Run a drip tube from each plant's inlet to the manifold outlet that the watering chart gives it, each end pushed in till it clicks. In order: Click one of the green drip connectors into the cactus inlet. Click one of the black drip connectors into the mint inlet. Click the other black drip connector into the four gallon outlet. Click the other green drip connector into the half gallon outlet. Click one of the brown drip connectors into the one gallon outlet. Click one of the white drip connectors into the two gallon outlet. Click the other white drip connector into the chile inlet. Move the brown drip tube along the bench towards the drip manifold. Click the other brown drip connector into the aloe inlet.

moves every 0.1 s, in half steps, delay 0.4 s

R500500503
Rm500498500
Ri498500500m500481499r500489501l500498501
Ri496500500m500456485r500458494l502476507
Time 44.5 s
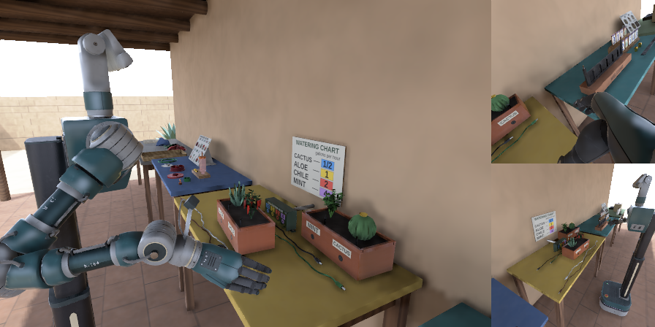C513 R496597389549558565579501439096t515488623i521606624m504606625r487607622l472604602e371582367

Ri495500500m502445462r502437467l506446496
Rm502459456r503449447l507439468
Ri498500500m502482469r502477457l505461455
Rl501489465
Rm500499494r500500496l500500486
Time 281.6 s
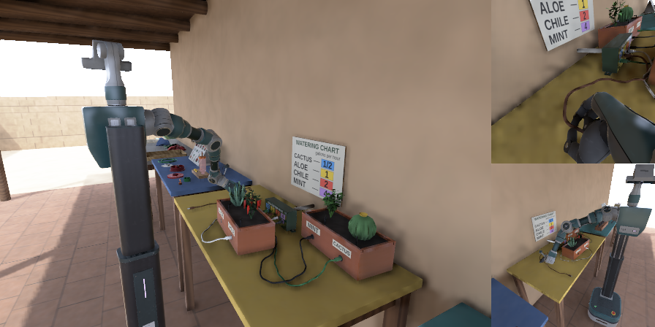C513 R495645658553567552570500429000t518537606i519553607m507545563r490543556l478542550e449550601

R522502493t500508496i501492496
hold
hold
hold
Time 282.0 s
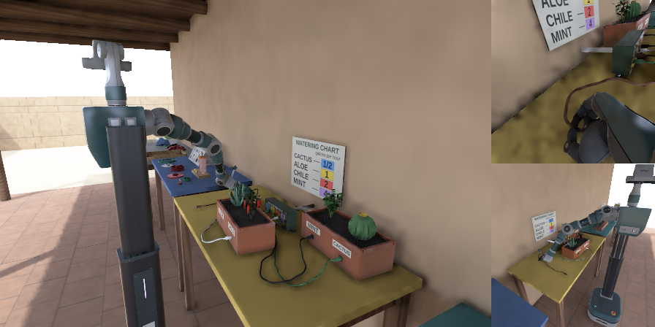C513 R507648658553567552570500429000t518537606i519553608m507545563r490543556l478542550e448555599

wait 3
R498494494
hold
R498494494
hold
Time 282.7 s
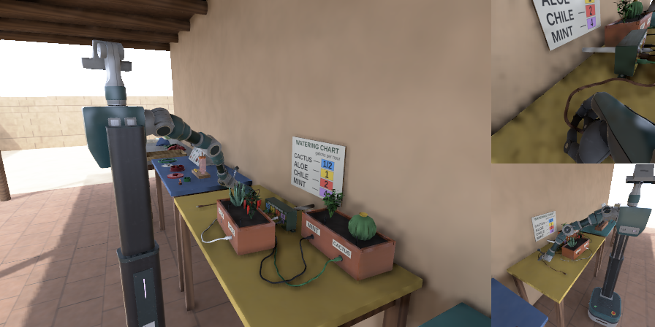C513 R509648657553567552570500429000t518536606i519553608m507545563r490543556l478542550e448557598

hold
R498506497
R498512497t500508496l500500501
R496510495t499501502i500501502m500500502r500499502
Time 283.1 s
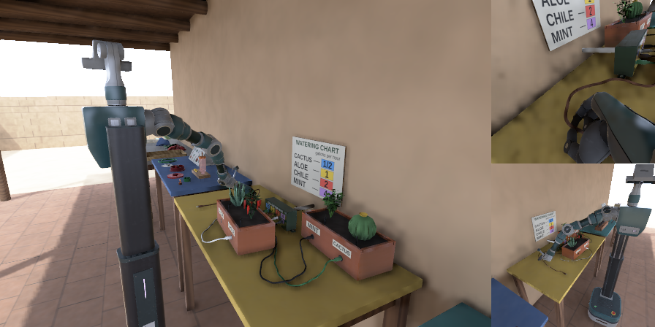C513 R509648657553567552570500429000t518536606i519553608m507545563r490543556l478542550e449556598

Rt498487508i498516507m500498506r500499503l501498505
Rt497477510i497527508m500499508r500497508l501498507
Rt497475508i497529507r500499505
Rm500500506l501499504
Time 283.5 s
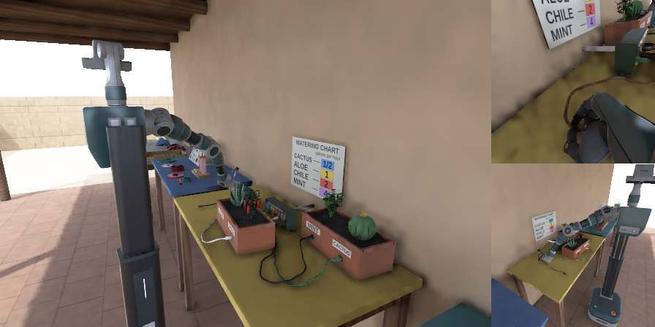C513 R509650657553567552570500429000t518536606i519553608m507545563r490543556l478542551e447558598

Rt499492501r500500502l500500502
hold
Rr500500502l500500501
Rr500500502
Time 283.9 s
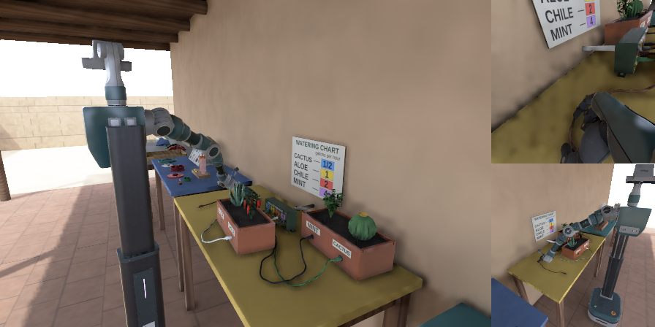C513 R509650657553567552570500429035t515513617i516581617m507544571r490541563l478540558e446559598

hold
Rr500499501
hold
hold
hold
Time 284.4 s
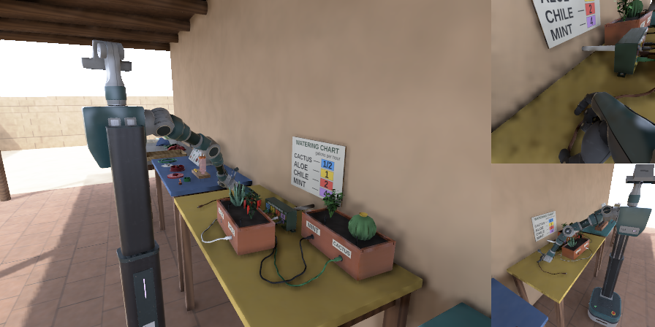C513 R509650657553567552570500429042t515508617i515586618m507543574r490541566l478539559e447559598

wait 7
R499494496
R495478494
R492458489
R488442484
R490438483
R490446487
R493462490
R494480495
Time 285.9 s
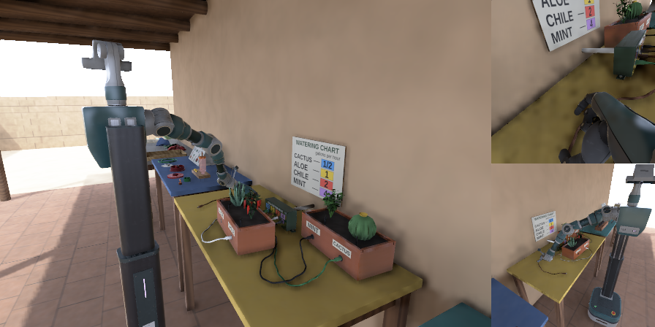C513 R508646657553567552570500429042t515508617i515586618m507543574r490540566l478539559e450553598

hold
hold
R499498496
R497496492t501503497i500497496
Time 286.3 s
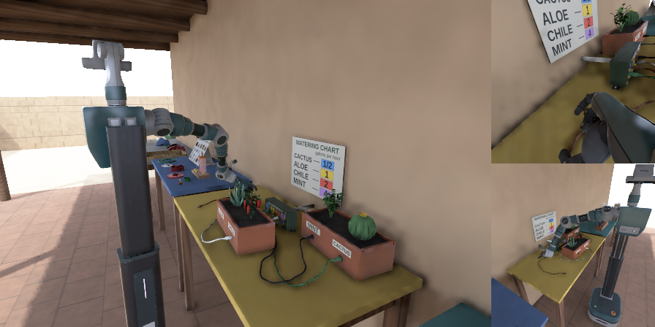C513 R506636655553567552570500429042t515508617i515586618m507543574r490540566l478539559e459542597

R485492484500508503500t502509489i501491489
R470486473496516505500t502512490i501488491
R452478459495526506500t501510493i501489495
R440474447493532508500t501508498i501493499e504478502
